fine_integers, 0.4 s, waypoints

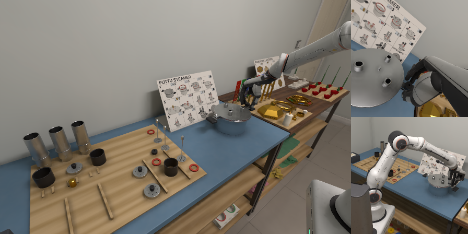R 514 -485 134, -1 0 -100, 87 -49 -1, 37, tips 21 37 177, 34 95 178, 9 95 178, -14 57 94, -30 55 85. Base. Camera 383 532 571, 46 -73 -50, -84 -54 2
51375,-48538,13424,-27026,-15909,166,3687,2110,3729,17708,3374,9544,17814,920,9548,17787,-1409,5677,9411,-3012,5513,8463,0,0,0

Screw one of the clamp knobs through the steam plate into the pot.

51517,-48657,13448,-22639,-21767,-49,3705,2096,3743,17707,3372,9540,17816,920,9603,17781,-1416,5666,9410,-2952,5523,8426,0,-1,1
